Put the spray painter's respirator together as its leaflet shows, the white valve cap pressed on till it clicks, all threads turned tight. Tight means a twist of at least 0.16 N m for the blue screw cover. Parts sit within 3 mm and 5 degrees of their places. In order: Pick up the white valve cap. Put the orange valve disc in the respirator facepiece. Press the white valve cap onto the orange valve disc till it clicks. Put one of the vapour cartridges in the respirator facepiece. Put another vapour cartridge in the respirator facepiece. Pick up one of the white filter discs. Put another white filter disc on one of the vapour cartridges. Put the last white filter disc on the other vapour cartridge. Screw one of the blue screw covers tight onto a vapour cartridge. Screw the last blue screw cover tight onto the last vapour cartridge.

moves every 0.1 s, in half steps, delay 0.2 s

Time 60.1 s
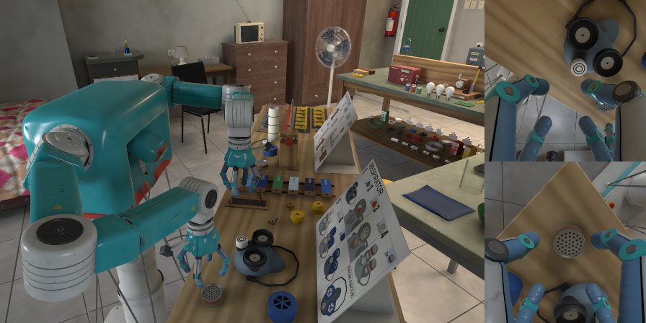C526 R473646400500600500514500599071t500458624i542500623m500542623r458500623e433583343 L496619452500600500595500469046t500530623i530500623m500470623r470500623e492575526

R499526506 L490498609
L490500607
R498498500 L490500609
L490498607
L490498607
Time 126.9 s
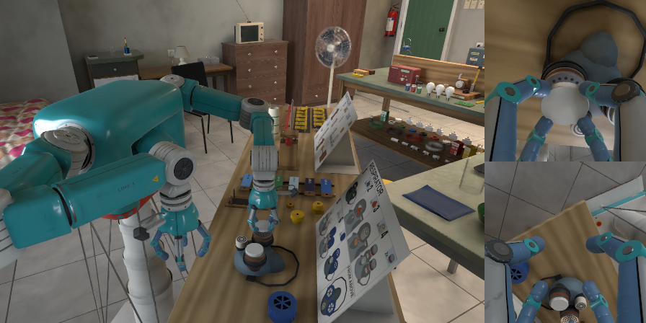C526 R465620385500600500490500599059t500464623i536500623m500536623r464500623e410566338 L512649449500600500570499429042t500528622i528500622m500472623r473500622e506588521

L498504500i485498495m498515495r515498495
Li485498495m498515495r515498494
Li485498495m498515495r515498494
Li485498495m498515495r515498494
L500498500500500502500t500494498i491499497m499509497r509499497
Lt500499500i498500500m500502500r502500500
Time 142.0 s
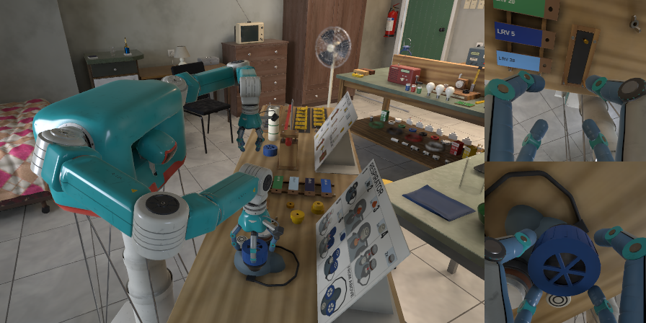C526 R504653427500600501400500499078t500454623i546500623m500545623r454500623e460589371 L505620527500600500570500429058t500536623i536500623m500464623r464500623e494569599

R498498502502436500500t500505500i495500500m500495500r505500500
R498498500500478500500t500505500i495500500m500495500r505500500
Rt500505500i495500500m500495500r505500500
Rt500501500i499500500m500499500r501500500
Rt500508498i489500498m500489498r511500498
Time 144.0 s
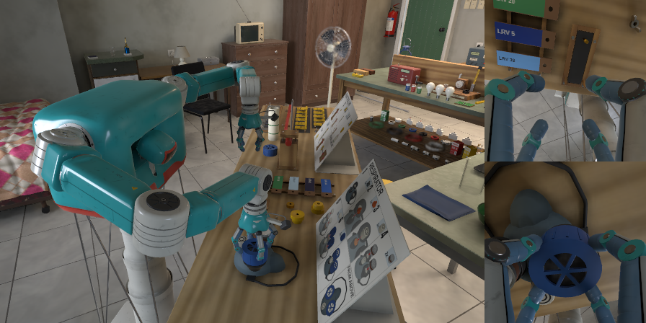C526 R504653427500600500404500473064t500461623i539500623m500539623r461500622e460588371 L505620527500600500570500429058t500536623i536500623m500464623r464500623e494569599

R498506500498612502500i483500496m500482496r517500496e498512502
R498506500500612502500
R498506498500612502500
R498506498498612502500
R498506500498614502500
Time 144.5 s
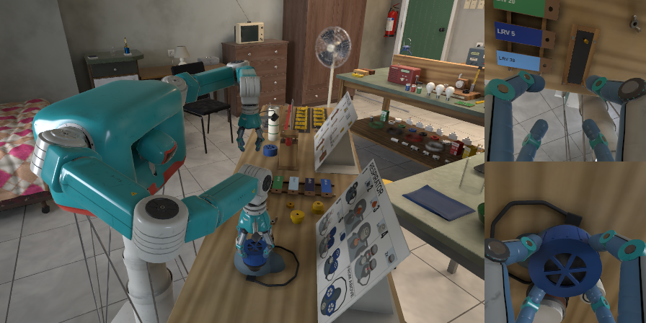C526 R504653427500600501437500578064t500461622i539500622m500538623r462500622e459591371 L505620527500600500570500429058t500536623i536500623m500464623r464500623e494569599

R498506498500614502500
R498506498500612502500
R498506500501612504500i482500496r518500496
R500506500500612502500e497516503
R498506498500612502500
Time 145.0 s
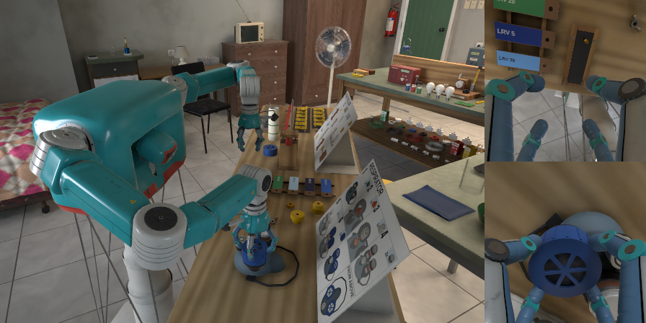C526 R504653427501600500537500593064t500461622i539500623m500538623r461500622e458596371 L505620527500600500570500429058t500536623i536500623m500464623r464500623e494569599

R498506498500612502500
R500506500500612502500
R498506500500614502500
R498506498502614502500
R500506498502612502500
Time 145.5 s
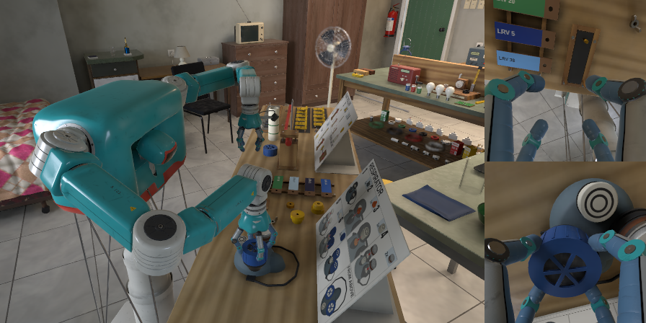C526 R504653427501600500599500513064t500461622i539500623m500538623r462500622e457601372 L505620527500600500570500429058t500536623i536500623m500464623r464500623e494569599

R500506500500612502500
R500506500500612502500
R500506500500612502500e492524508
R500506500500612502500
R500506500500614500500
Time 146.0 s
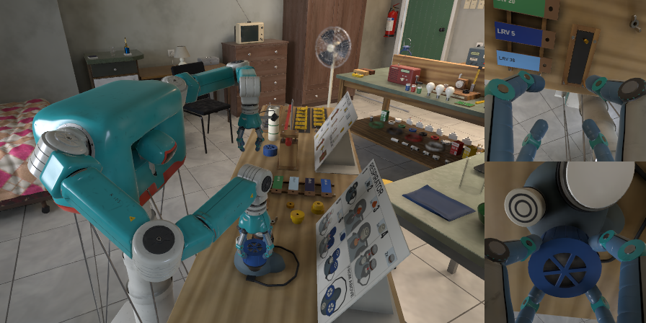C526 R504654427500600500560500420064t500461622i539500623m500538623r461500622e455608374 L505620527500600500570500429058t500536623i536500623m500464623r464500623e494569599

R500504498502606500500t500510498i486500497m500486497r514500497
R500502498502566500500t500503500i495500500m500495500r505500500
R500498500t500499500i501500500m500501500r499500500
R500496500500504500500t500498500i502500500m500502500r498500500
R500496500500494500500t500497500i503500500m500503500r497500500
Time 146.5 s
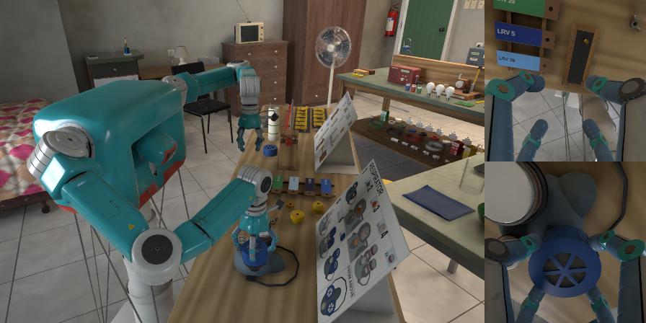C526 R504654427500600500483500401066t500460623i539500623m500539623r460500623e453614377 L505620527500600500570500429058t500536623i536500623m500464623r464500623e494569599

R500496500500454500500t500496500i504500500m500504500r497500500
R498496498500410498500t500496500i505500500m500505500r495500500
R498496498500392498500t500497500e508468482
R498496500502390498500
R498496500502390500500
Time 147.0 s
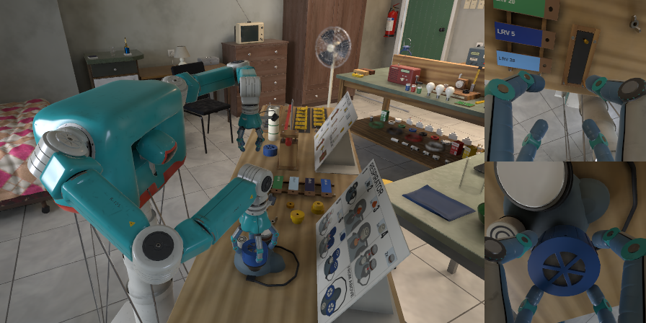C526 R504653427500600500528500404076t500455623i544500623m500544623r455500623e454611376 L505620527500600500570500429058t500536623i536500623m500464623r464500623e494569599

R498498500500388500500
R500498500500388498500
R498498502500388498500
R498498500500388498500
R498496500502398500500t500504500i496500500m500495500r505500500
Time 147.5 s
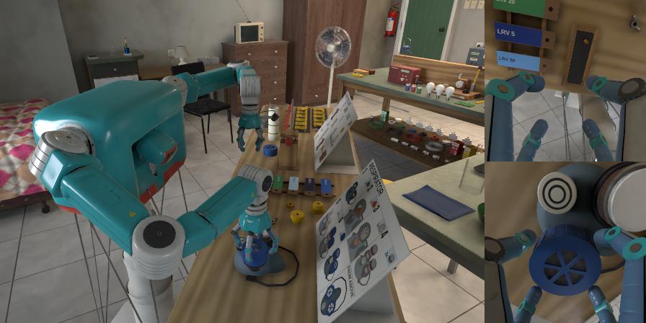C526 R504653427500600500597500478078t500454623i545500623m500545623r454500623e456604373 L505620527500600500570500429058t500536623i536500623m500464623r464500623e494569599

R498496500502436500500t500505500i495500500
Rt500505500i495500500m500495500r505500500
Rt500505500i495500500m500495500r505500500
Rt500504500i495500500r505500500
Rt500508499i487500498m500488498r512500499
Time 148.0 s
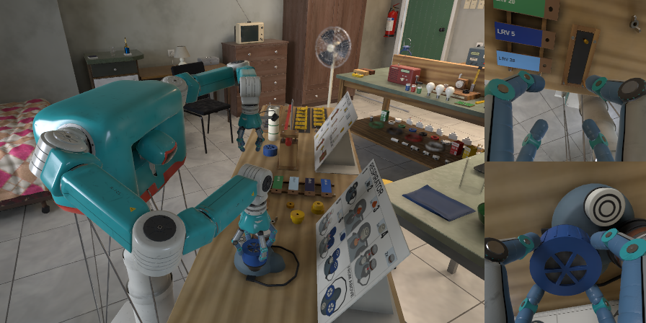C526 R504653427500600501593500537069t500459623i541500623m500541623r458500623e457601372 L505620527500600500570500429058t500536623i536500623m500464623r464500623e494569599

Rt500517496i475500493m500475493r524500494
Rt500523493i467500488m500467488r531500489
Rt500520494i471500490m500471490r527500491
Rt500517495i475500492m500475492r523500493
Rt500514496i478500494m500478494r520500494
Rt500513497i480500495m500481495r518500496
Rt500512497i482500496m500482496r516500496
R498498500t500511497i483500496m500483496
R498502500r515500496
R498506500500506500500
R498508500498538500500t500512498i482500496r516500496e498504502
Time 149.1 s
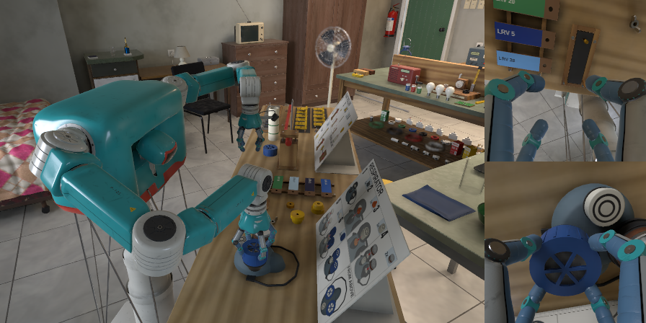C526 R504653427500600501593500537064t500461623i539500623m500539623r462500623e457601372 L505620527500600500570500429058t500536623i536500623m500464623r464500623e494569599

R500508500498572502500m500481495r517500496
R500510500500588502500t500513497i481500495r518500496
R498510500500592502500
R498512500500594502500m500482496
R500514500498594502500
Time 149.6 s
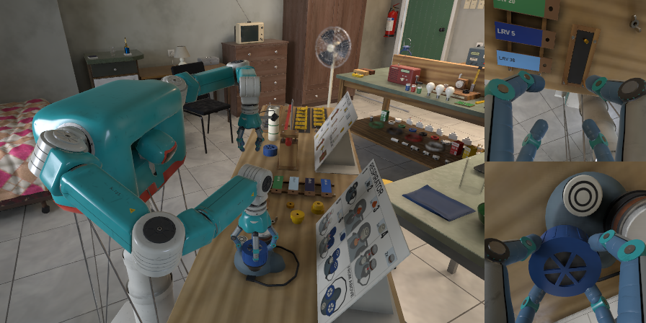C526 R504653427500600500600500492064t500461623i539500623m500538622r461500622e457603373 L505620527500600500570500429058t500536623i536500623m500464623r464500623e494569599

R500516500498592502500
R500518500500590502500
R500518498500578502500
R500518498500562502500e493518506
R500518500500554502500e495516503
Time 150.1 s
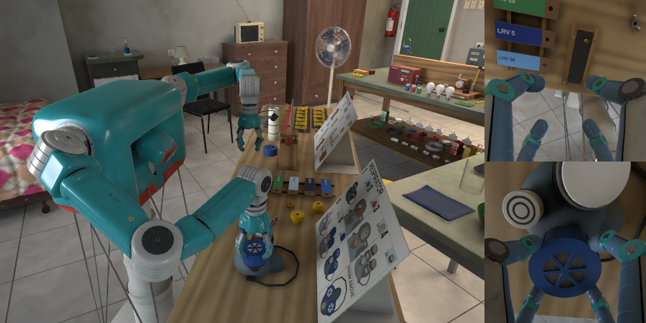C526 R504654427501600500559500419064t500461622i538500622m500538622r461500622e455609375 L504620527500600500570500429058t500536623i536500623m500464623r464500623e494569599

R500518498500550502500
R500518498500544502500
R500518498500538502500
R500518498500524502500
hold
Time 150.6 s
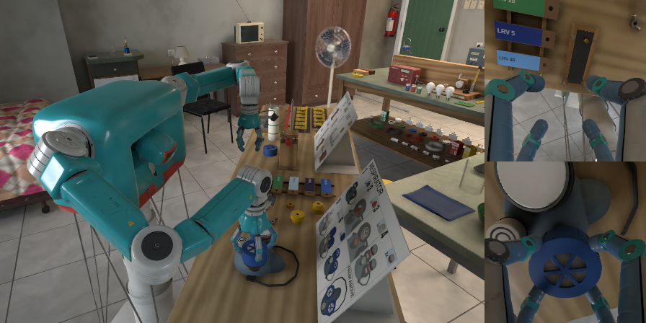C526 R504654427501600500514500401064t500461622i538500622m500539622r461500622e454612376 L504620527500600500570500429058t500536623i536500623m500464623r464500623e494569599

hold
R500506498
R500498498t500510498i486500497m500486497r514500497
Rt500503500i495500500m500495500r505500500
R500500498500504500500t500499500i501500500m500501500r499500500
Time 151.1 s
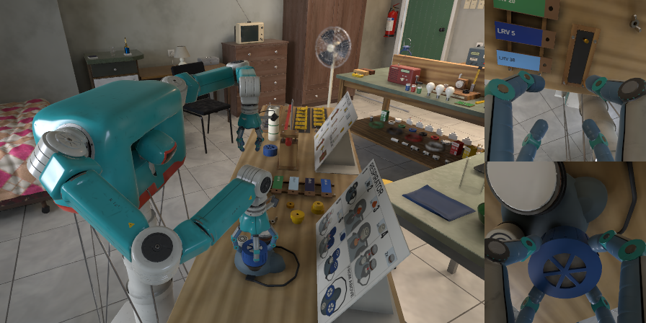C526 R504654427500600500505500400064t500461622i538500622m500538622r461500622e454612376 L505620527500600500570500429058t500536623i536500623m500464623r464500623e494569599

Rt500498500i502500500m500502500r498500500
R500500498t500497500i503500500m500503500r497500500
Rt500497500i503500500m500504500r496500500
Rt500495500i505500500m500505500r495500500
Rt500497500
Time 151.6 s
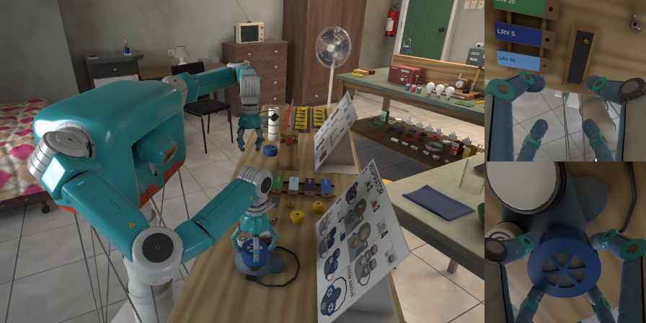C526 R504654427500600500503500400069t500458623i541500622m500540622r459500623e454613376 L505620527500600500570500429058t500536623i536500623m500464623r464500623e494569599

hold
Ri502500501m500502501
hold
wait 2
R498472500e507480494 L499504525500492500500t500509500i509500500m500491500r491500500
R498444500e517450486 L499510551500484500500t500513500i513500500m500487500r487500500
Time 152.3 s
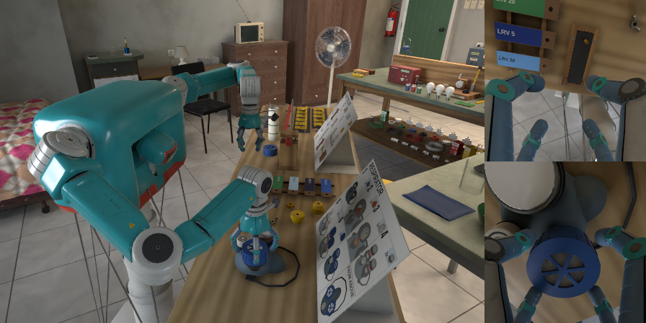C526 R504654427500600500503500400079t500454623i547500623m500546623r454500623e454613376 L505620527500600500570500429058t500536623i536500623m500464623r464500623e494569599

R498420500e524426478 L499516578500476500500
R498406500e524414478 L499522595500470500500i507500500m500494500
R495398497500498500500e520402479 L498524601500466500500
R488400492500494500500e511396477 L501522602500466500500
R470412476500484500500e489408461 L501522604500466500500
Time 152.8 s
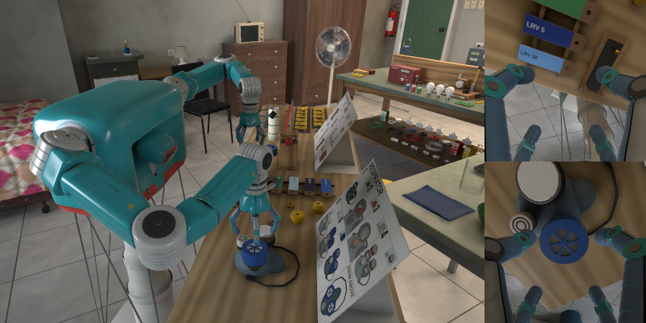C526 R504635427500600500503500400079t500454623i547500623m500546623r454500623e458598372 L505625546500600500583500445083t500548623i548500623m500452623r452500623e480565611

R450428460500472500500e468426448 L501524604500466500500
R432456446500462502500e449448440 L501524604500466500500
R424482437500458502500e433476433 L501522604502466500500
R421494434500456500500e423492433 L501524604502464500500
R422498436500456500500e418494439 L501524604500464498500
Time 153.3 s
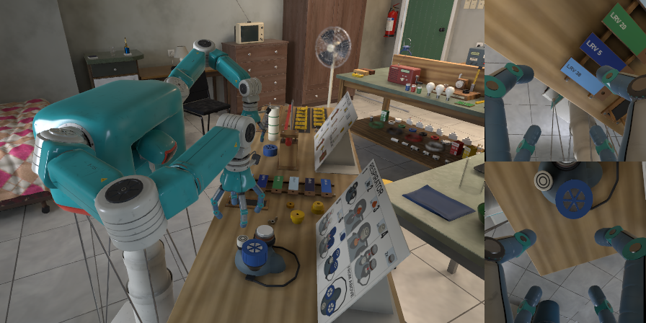C526 R492617417500600500527500404079t500454623i547500623m500546623r454500623e453575360 L506632576500600500597500475083t500549623i549500623m500452623r451500623e457552620

R422498438498456500500 L504522606500466498500
R427500443498458500500 L502524606500466500500
R447510457500470502500 L502526606500466500500
R465518473500482502500 L504524606502466500500
R483512488500490500500 L508524605502464500500
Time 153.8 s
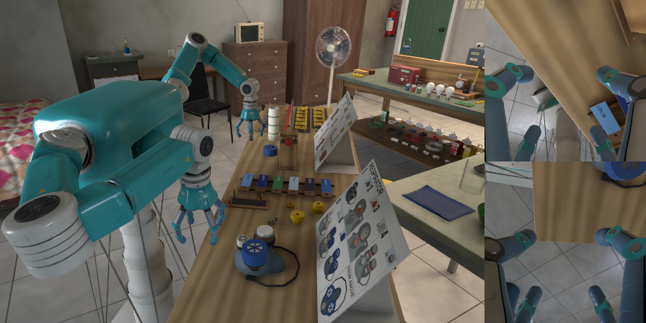C526 R472617400501600500563499422079t500454623i547500623m500546623r454500623e430572344 L506639605500600499600500508083t500549623i549500623m500452623r451500623e448545620

L514528599500464500500
R500498500 L541530579500460500500
L571532551500456500500
L590530518500460500500
L593526495502466500500
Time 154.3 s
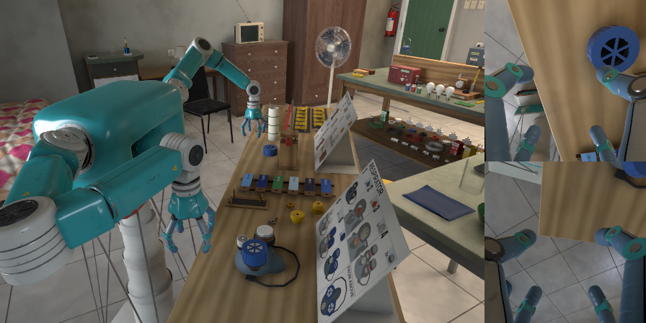C526 R468620397500600500568500426079t500454623i547500623m500546623r454500623e423573341 L512647631500600499590500543083t500549623i549500623m500452623r451500623e452550621

L569530488502476500500e557556489
L541532491502486500500e542538488
L518520496
L504506499
hold
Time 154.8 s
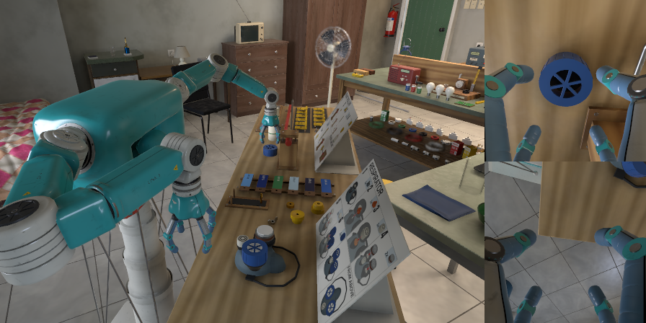C526 R469620397500600500568500426079t500454623i547500623m500546623r454500623e423572341 L531656630500600500577500563083t500549623i549500623m500452623r451500623e468567619

hold
R500498500 L497516503
L497534505498500500500
L497536505
L499528504
L498522500
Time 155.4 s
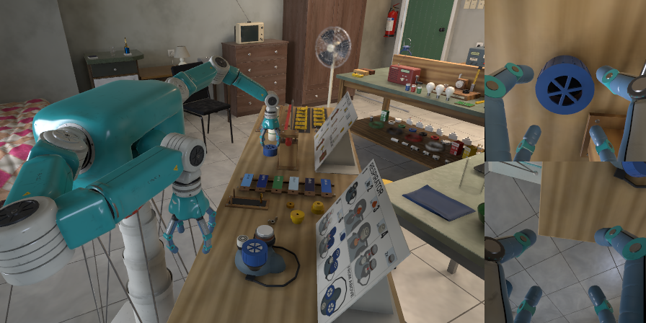C526 R469620397500600500568500426079t500454623i547500623m500546623r454500623e423572341 L531659630500600500577500563083t500549623i549500623m500452623r451500623e469570619

L498518498
L498512500
hold
hold
Lt500495500i495500500m500504500r504500500
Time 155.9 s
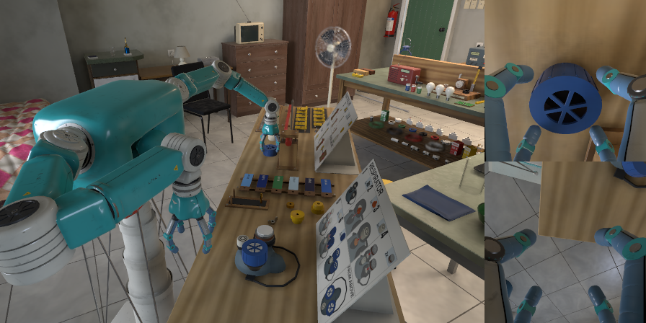C526 R469620397500600500568500426079t500454623i547500623m500546623r454500623e423572341 L531667631500600499577500563083t500549623i549500623m500452623r451500623e471574618

Lt500489500i488500500m500511500r511500500
Lt500493500i490500500
Lt500498500i498500500m500502500r502500500
Lt500498500i498500500m500502500r502500500
Lt500488498i484500497m500516497r516500497
